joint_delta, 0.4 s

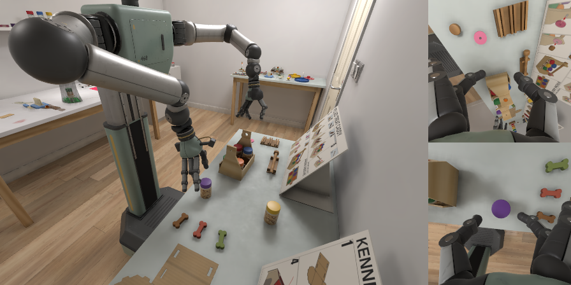R joints 91 46 -119 125 -56 -34 -119, 460 -185 111, 34 6 -94, 17 -98 0, 65, tips 0 -42 145, 23 102 130, 0 40 146, -23 102 130. L joints 94 65 -110 112 -55 -5 -60, 522 284 168, 24 -23 -94, 93 -23 29, 51, tips 0 36 145, 23 -100 132, 0 -33 146, -23 -99 132. Torso joints 823. Base. Camera 732 -660 566, -37 78 -51, 90 44 2

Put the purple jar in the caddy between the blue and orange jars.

R456487489444556483437473t500513500i500499500m500485499r500500500 L500500500500500500500501t500501500i500496496r500495495 B500500500
